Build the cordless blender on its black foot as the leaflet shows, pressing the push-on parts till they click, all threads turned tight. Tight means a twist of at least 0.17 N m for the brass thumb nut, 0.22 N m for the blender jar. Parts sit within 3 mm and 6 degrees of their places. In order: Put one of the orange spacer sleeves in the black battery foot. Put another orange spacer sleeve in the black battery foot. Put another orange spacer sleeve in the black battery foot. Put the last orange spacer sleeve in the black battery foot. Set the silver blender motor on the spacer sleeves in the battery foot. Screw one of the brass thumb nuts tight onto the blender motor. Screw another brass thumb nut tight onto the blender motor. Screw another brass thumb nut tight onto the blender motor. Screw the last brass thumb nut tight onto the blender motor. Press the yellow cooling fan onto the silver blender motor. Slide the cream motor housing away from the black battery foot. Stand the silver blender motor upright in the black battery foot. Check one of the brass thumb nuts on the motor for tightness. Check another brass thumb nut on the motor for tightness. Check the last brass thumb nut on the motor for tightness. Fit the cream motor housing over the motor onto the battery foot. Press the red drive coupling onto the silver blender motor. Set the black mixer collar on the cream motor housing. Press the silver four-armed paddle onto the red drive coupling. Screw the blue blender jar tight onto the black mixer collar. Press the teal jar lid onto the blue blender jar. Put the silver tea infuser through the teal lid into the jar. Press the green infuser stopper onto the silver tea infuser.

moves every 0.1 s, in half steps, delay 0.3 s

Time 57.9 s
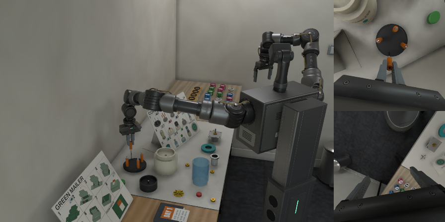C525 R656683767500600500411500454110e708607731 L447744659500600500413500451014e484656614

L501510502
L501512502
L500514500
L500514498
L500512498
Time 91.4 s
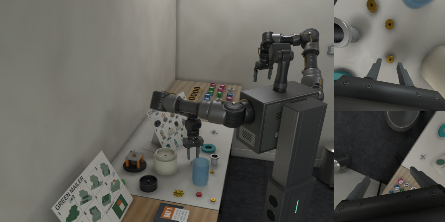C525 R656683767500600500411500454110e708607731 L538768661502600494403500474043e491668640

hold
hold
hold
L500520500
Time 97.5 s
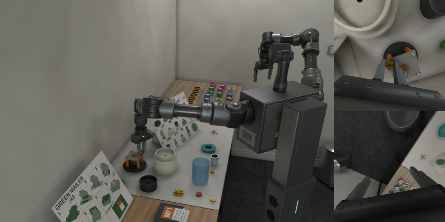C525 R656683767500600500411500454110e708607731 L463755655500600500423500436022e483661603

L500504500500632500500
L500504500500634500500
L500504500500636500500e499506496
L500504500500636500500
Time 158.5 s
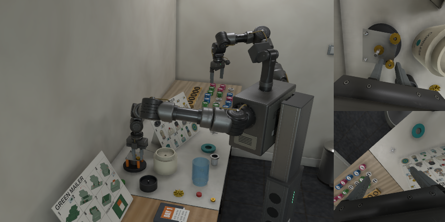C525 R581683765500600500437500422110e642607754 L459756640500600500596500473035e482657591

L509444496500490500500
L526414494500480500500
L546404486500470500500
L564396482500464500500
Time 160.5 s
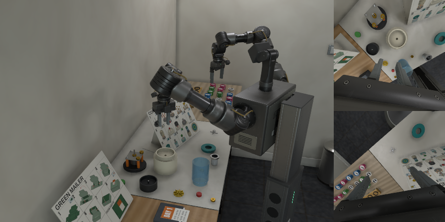C525 R581683765500600500437500422110e642607754 L496697629500600500590500543035e498615568

B496500532
R497500497 L499502496 B494500548
B494500561
R496498493 L500500492500498500500 B493500569
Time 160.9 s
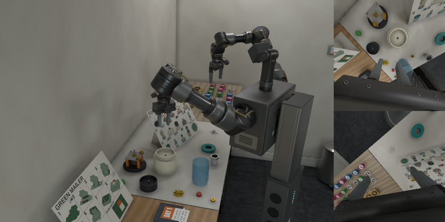C525 R578683764500600500439500421110e641607754 L496697626500600500589500545035e499615567

B492499574
B491499571
L502498500 B492500567
B494500555
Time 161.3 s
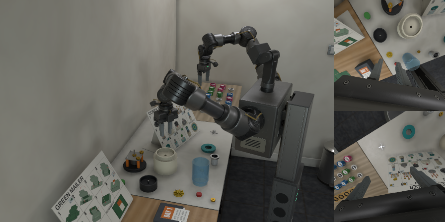C525 R555683750500600500454500411110e621607752 L499697600500600500580500560035e512615544

L500500502 B495500544
R499502504 B497500529
R501500504 L499500506
R504500507 L501500506500502500500
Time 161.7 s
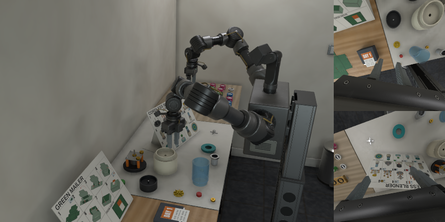C525 R536683733500600500471500404110e598607746 L508696575500600500567500574035e531615522

hold
hold
R500500498
hold
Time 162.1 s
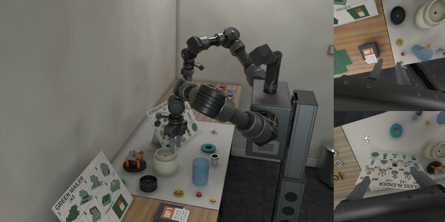C525 R532683730500600500474500403110e593607744 L510697571500600500565500576035e537615516

hold
hold
L500498502
hold
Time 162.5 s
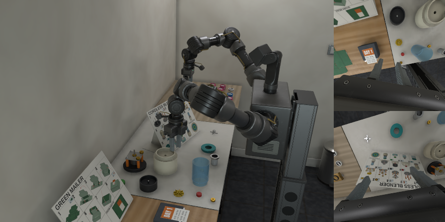C525 R532683730500600500474500403110e593607744 L510697571500600500565500576035e537615516

hold
R504494482500490500460
R507494463500476500460
R510516439500460500460
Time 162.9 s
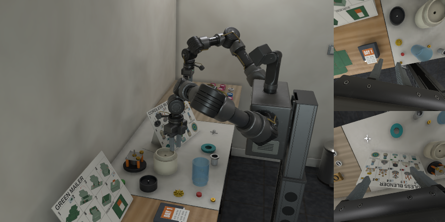C525 R532683730500600500474500403110e593607744 L510697571500600500565500576035e537615516

R514548423500448500460
R517574412500440500460
R516582407500436500468e461520491
R516586405498434500500e451522480
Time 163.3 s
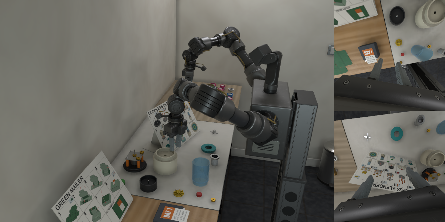C525 R534686720500600500497500400076e592607743 L510697571500600500565500576035e537615516

R517588403498432500500e443524472
R519588402498430500500
R517586401500432500500
R519588404500432500500
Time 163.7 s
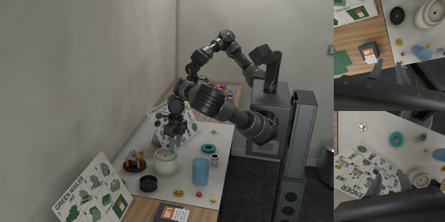C525 R537702702500600500539500408044e583612740 L510697571500600500565500576035e537615517

R517588403498432501500
R519588404498432500500e424546431
R516586405498434500500e425548418
R519586404500434500500
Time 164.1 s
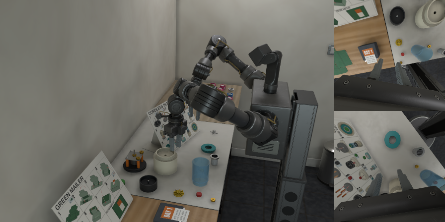C525 R540717686500600501572500430044e572617733 L510697571500600500565500576035e537615517

R517586403500432502500
R518588406500432502500
R516586405498434500500
R518586408498434500500e456570399
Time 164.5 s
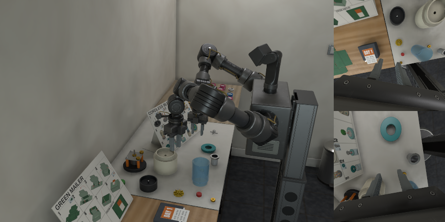C525 R544734667500600500595500468044e557626718 L510697571500600500565500576035e537614517

R516584413500438500500e466566401
R515576429500446502500e474568420
R511568443500456500500e479578450
R506556465500472500500e485572476
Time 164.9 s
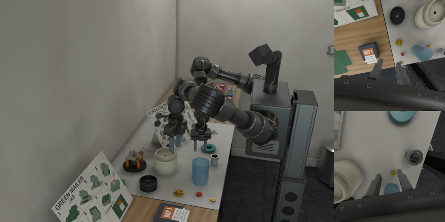C525 R547751650500600500599500513044e546640699 L510697571500600500565500576035e537615516

R505548481500486500500e491566487
R502530492e495548505
R501516496e496532507
Re498514508
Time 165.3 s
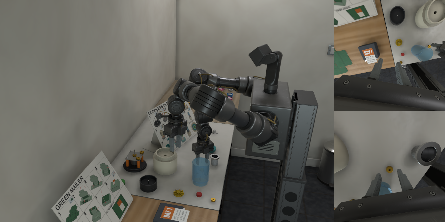C525 R549763639501600500593499538044e542654687 L510697571500600500565500576035e537615516

hold
hold
hold
hold
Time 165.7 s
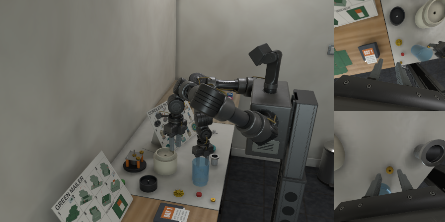C525 R549766639500600500592500539044e541661687 L510697571500600500565500576035e537614516

R502518500
R504536501
R504544501
R502536500e501542506
R500522500
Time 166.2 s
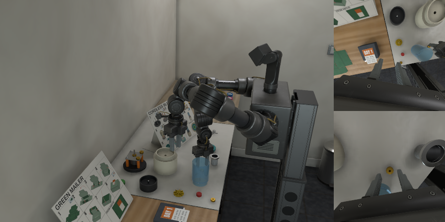C525 R549767639500600500592500538044e541661687 L510697571500600500565500576035e537614516

hold
hold
R502500500500500500460
R500500500500500500460
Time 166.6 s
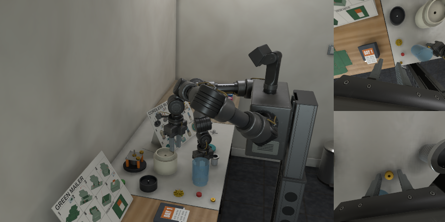C525 R550774639500600500592500538044e541669688 L510697571500600500565500576035e537615516

R500500500500500500460
R500500500500500500460
hold
hold
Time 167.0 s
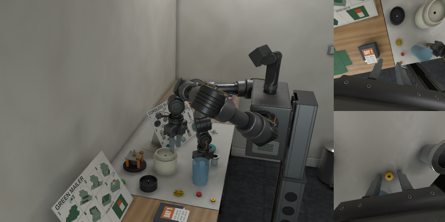C525 R550774639500600500592500538040e541669688 L510697571500600500565500576035e537615516

hold
hold
R499472506
R494444517
R481424545500502502500
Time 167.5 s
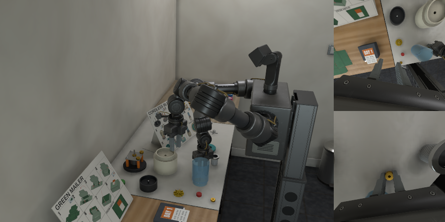C525 R550774639500600500592500538020e541669688 L510697571500600500565500576035e537615517

R469424571500504500500
R458428597
R454432608498504500500e532430608
R450434614500504500500
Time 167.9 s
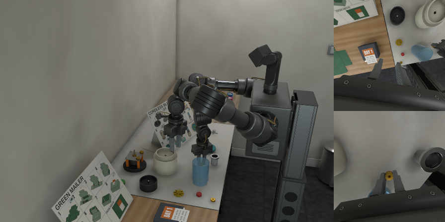C525 R548764644499600500593500538020e542662692 L510697571500600500565500576035e537615517

R452434614500504500500
R453438612
R453438610500504500500
R456442600
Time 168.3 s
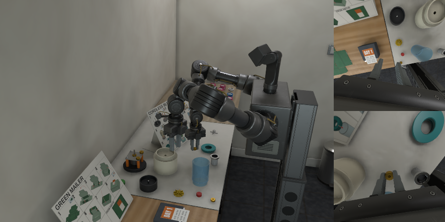C525 R539751664500600500593500535020e547649712 L510697571500600500565500576035e537615516

R460448589
R469460571502502500500
R477470554
R487482530
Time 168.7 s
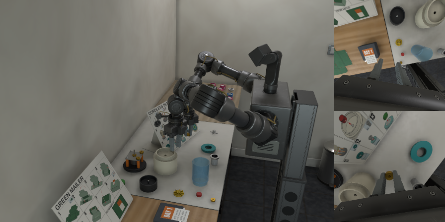C525 R530740685500600499594500534020e557640729 L510697571500600500565500576035e537615516

R495492513
R500498502500500500500e501492496
hold
hold
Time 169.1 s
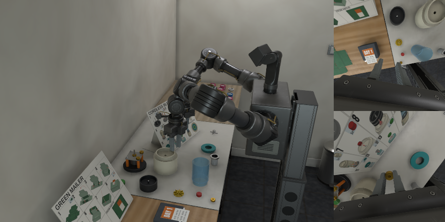C525 R526734694500600500594500533020e562637735 L510697571500600500565500576035e537615516

hold
B500500503
B501500512
B502500526
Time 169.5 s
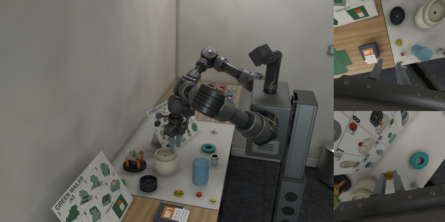C525 R526734694500600500594500533020e562636735 L510697571500600500565500576035e537615516

R499500496 L501500496 B503500540
B504500552
B506500561
L501500496 B506500570
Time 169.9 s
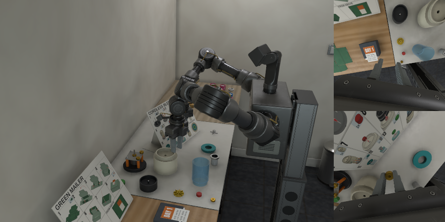C525 R522734689500600500593500537020e558636732 L512696566500600499562501579035e540615513

R499500498 B506500575
B506500579
B507500579
L502500499 B507500579
